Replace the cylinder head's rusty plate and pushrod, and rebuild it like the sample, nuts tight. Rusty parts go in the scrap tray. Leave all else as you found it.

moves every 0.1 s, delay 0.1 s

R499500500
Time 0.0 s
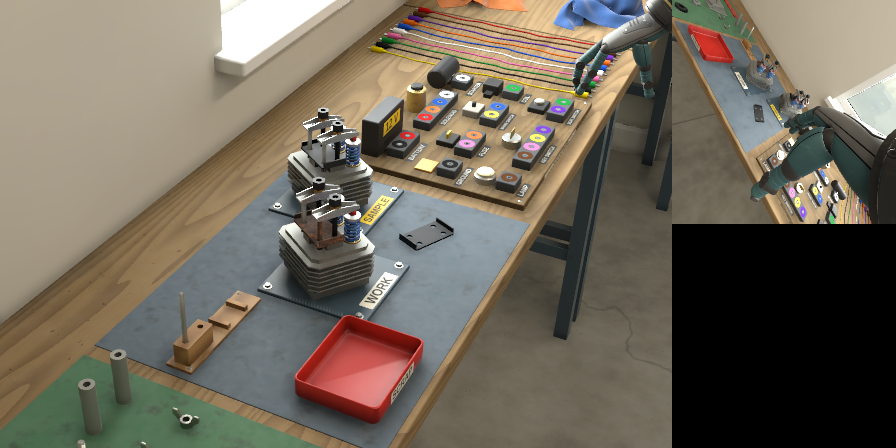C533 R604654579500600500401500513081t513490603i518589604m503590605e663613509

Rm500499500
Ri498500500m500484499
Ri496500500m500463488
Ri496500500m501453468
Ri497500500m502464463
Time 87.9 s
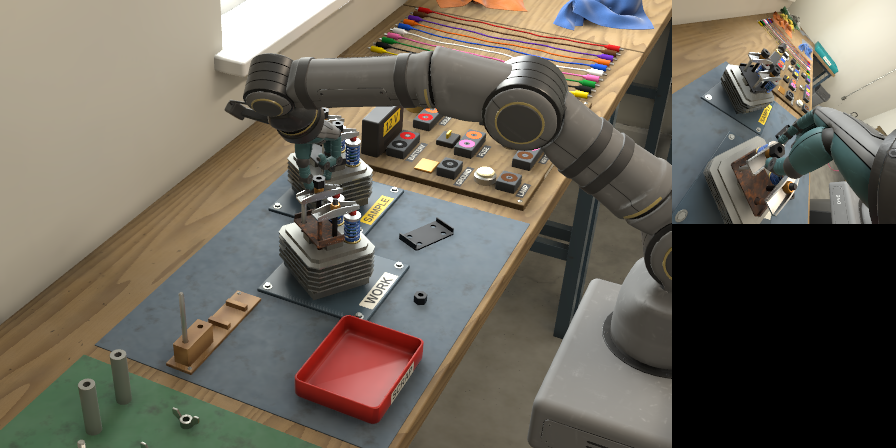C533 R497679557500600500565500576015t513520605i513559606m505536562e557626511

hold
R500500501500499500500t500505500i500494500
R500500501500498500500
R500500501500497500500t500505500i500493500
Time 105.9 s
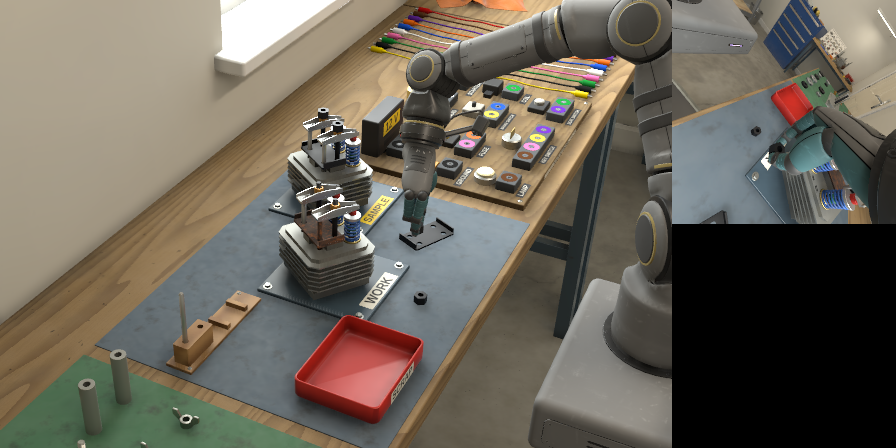C533 R534701552500600500472500404005t513527604i514552605m506538553e599619546

R503542499
R501526500
hold
hold
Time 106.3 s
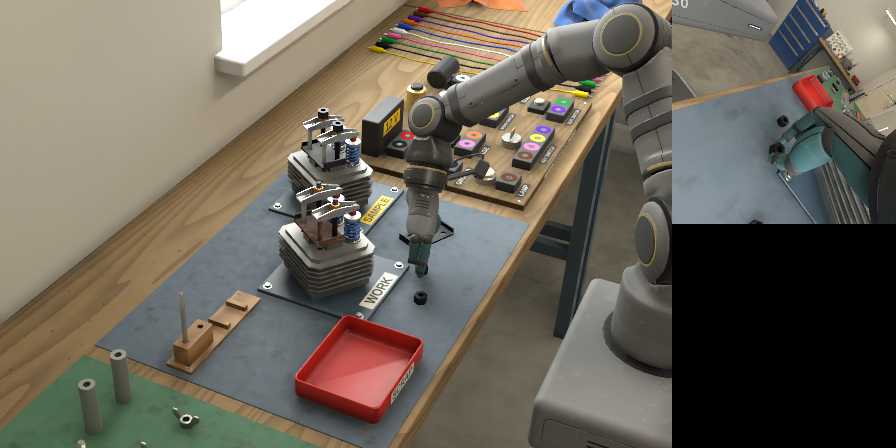C533 R535715552500600500473500404005t513527604i514552605m506538553e598625550

hold
R499499500500501500500t502512496i501489496
R499499500500503500500t501504499i500496499
R500498500500509500500t500499500i500501500
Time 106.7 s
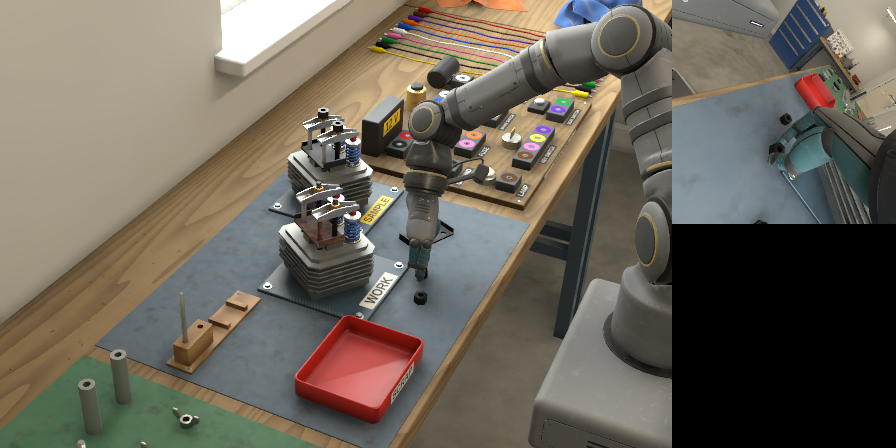C533 R535716552500600500472500404005t513527604i513552605m506538553e598624550

R500496500500514500500t500499500i501501500
R500489500500513500500t500498500i501502500
R500481500t500498500i500502500
R498466500500503500500t500498500i500502500
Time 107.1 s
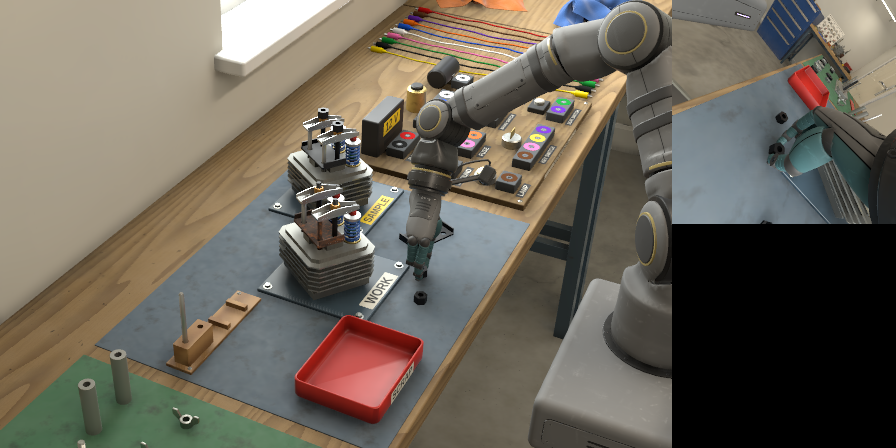C533 R535714552500600500459500409008t513525604i514554605m506538553e600621548

R496453499500503500500t500498500m500499502
R491443498500505500500t500498500m500500505
R485439497500509500500i499501500m500499506
R476440495499513500500m500499506
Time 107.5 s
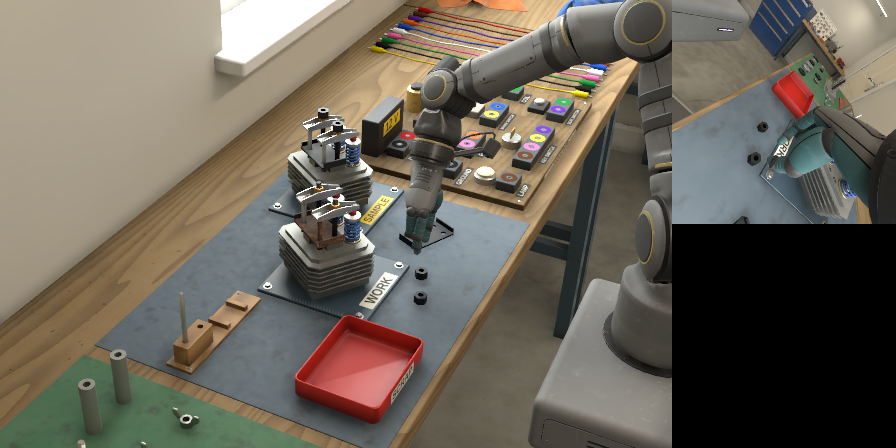C533 R533697551500600500455500411011t513523604i514556605m506537556e602613540

R468443494499519500500t500499500m499500504
R458452491499525500500
R450462490500529500500m500500502
R445478488500532500500m500500501
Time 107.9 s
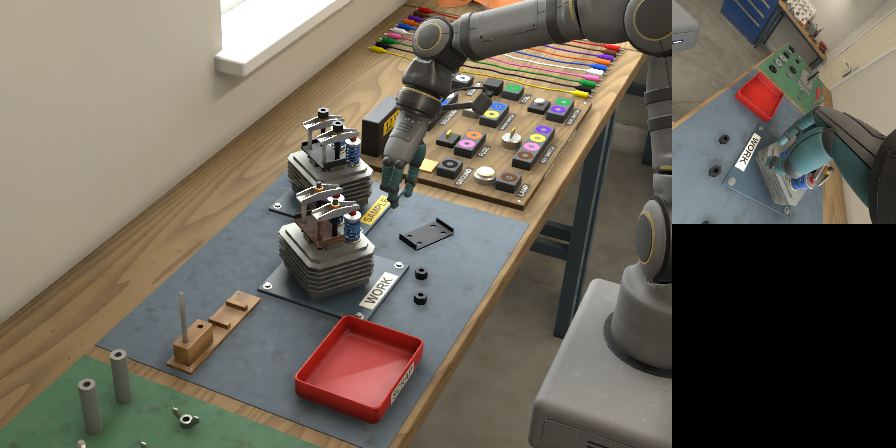C533 R522679549500600500435500424012t513522604i513557605m505537561e600608532

R446492489500532500500m500500501
R458506492500525501500
R473516495500516501500
R487520498
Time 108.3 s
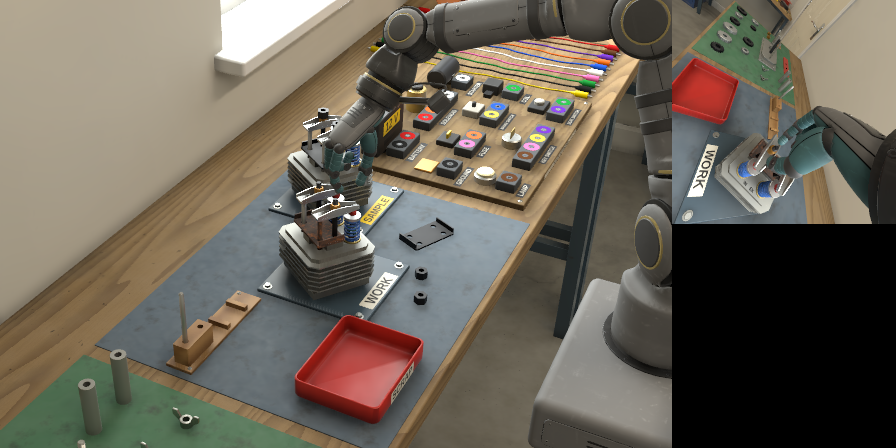C533 R505676546501600500413500450012t513522604i513557605m505536562e594608530

R496520500
R499514501
R500508501
hold
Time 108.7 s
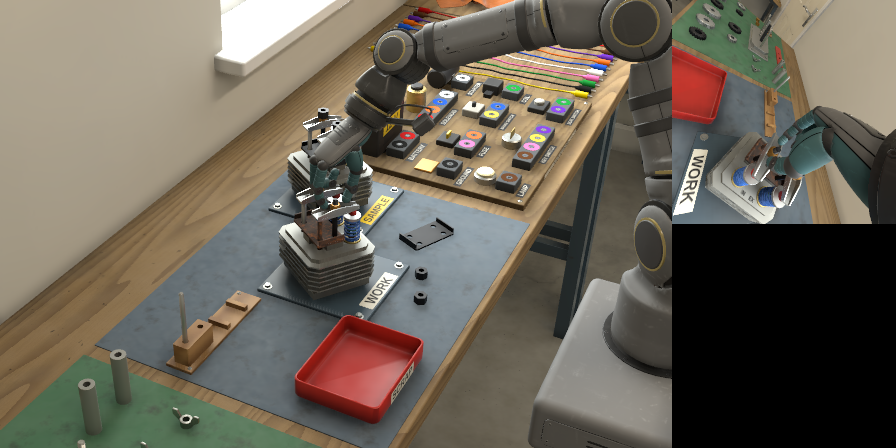C533 R503682546500600500411500454012t513522604i513557605m505536562e593610532

R500501500
hold
hold
hold
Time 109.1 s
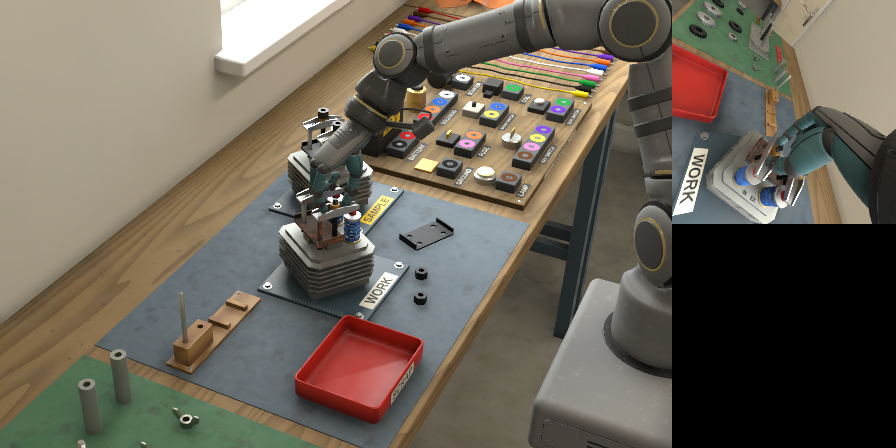C533 R503683546500600500411500453012t513522604i513557605m505536562e593610532

R500500501500494500500t500502500i500498500
R500500501500488500500t500504500i500495500
R500500501500488500500t500504500
Rt500504500i500495500
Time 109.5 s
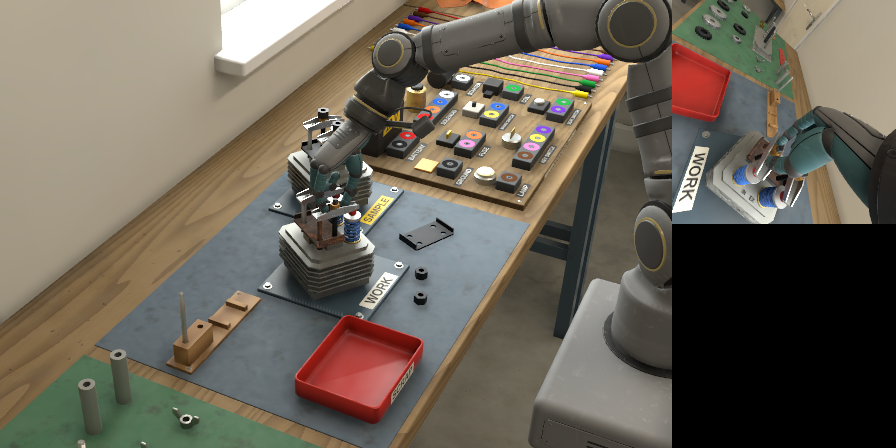C533 R503683546500600500416500446008t513524604i513554605m505536562e592612534

Rt500504500i501495500
Ri501495500
Rt500499500i500499500
Rt500504499i500495498m500500499
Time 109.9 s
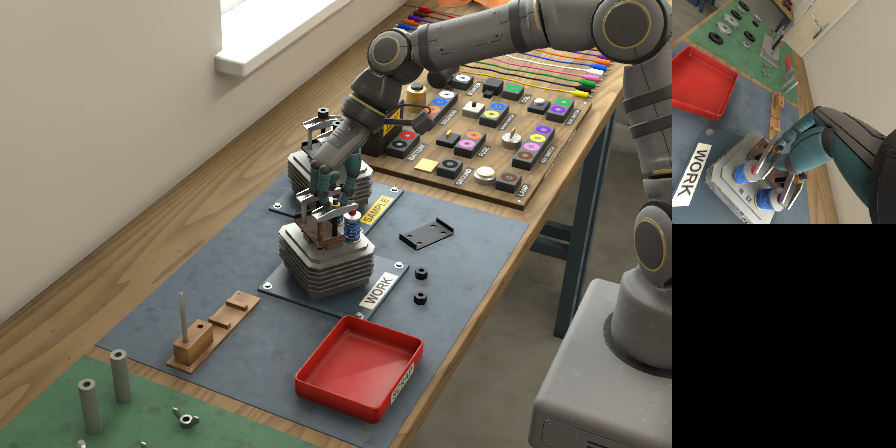C533 R503683546500600500418500443004t513527605i513551606m505536562e591612535

Rt500508498i501491497m500500497
Rt501509497
Rt501509497i502490497m500500497
Rm500500497
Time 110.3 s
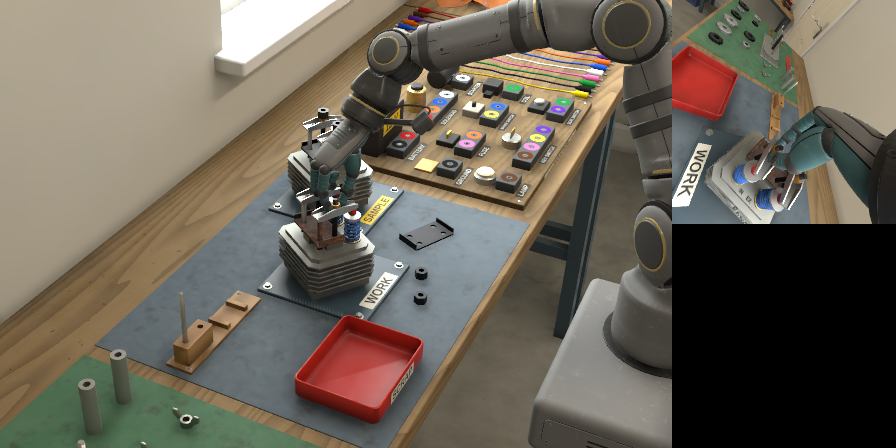C533 R503683546500600500418500443002t513528604i513550605m505537560e591612535

hold
Rm500500497
hold
hold
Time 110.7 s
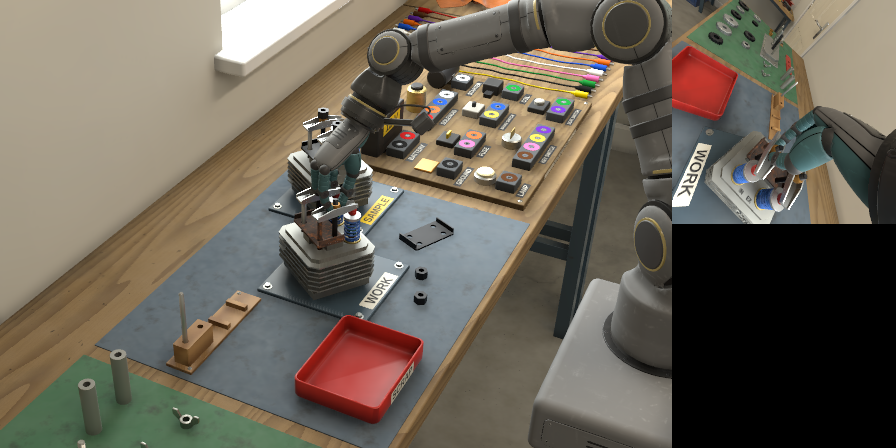C533 R503683546500600500418500443002t513529604i514550606m505537556e591612535

R500500500m500500498
hold
hold
R500491500m500501498
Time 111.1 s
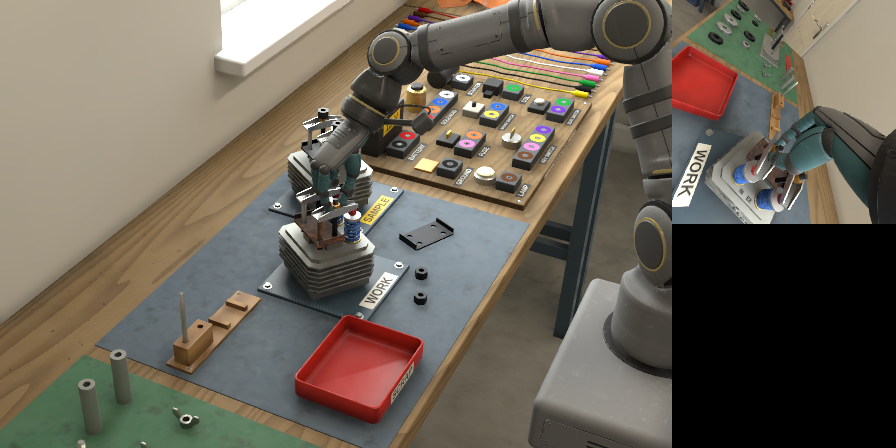C533 R503683546500600500418500443002t513528604i514550606m505537554e591612535

R500483500
R501475499
R504476498500499500500
R514487492500498500500e512491492
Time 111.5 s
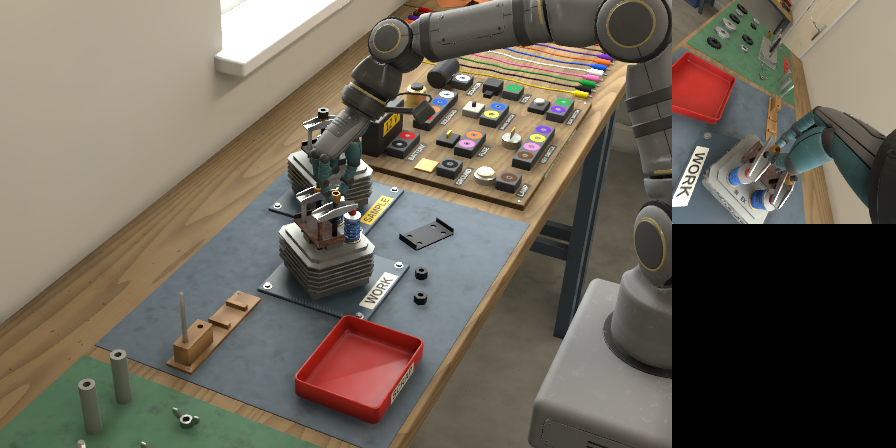C533 R503676545500600500418500443003t513528604i514549606m505538553e592610532

R525501486500496500500
R537518480500494500500
R544530476500493500500
R547540474500493499500
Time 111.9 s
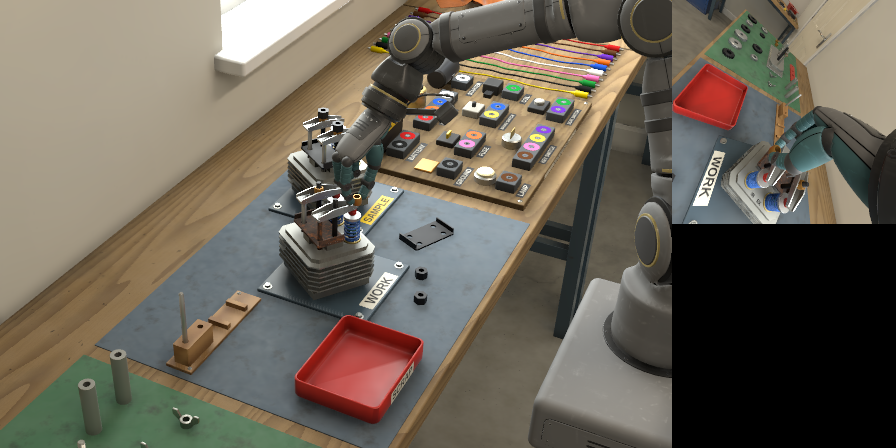C533 R514680539499600501421500438003t513528604i514549606m505538553e599605527

R546545474499493499500
R542549477499493499500
R537553480499494500500
R530556484500495500500
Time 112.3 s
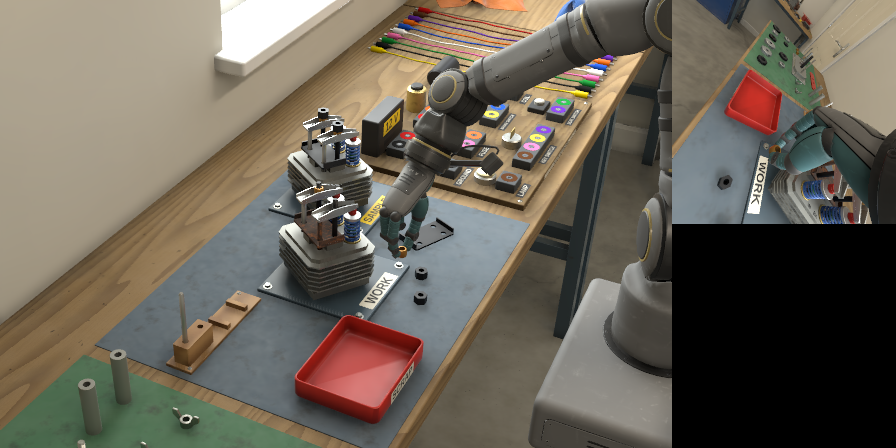C533 R529696530500600500426500432003t513528604i514549606m505538553e604604525

R522555487
R513546492500498499500
R506534497
R502519500
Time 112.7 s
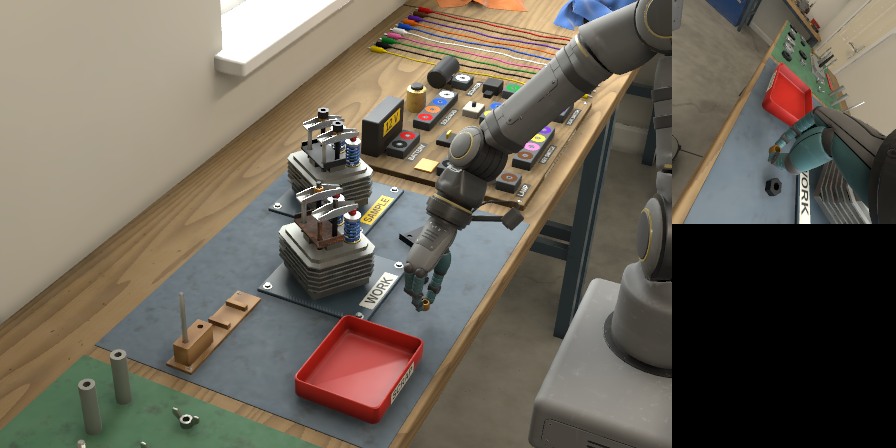C533 R535713526500600500429500430003t513528604i514549606m505538553e603610536

hold
hold
Rt502508498
R499500500
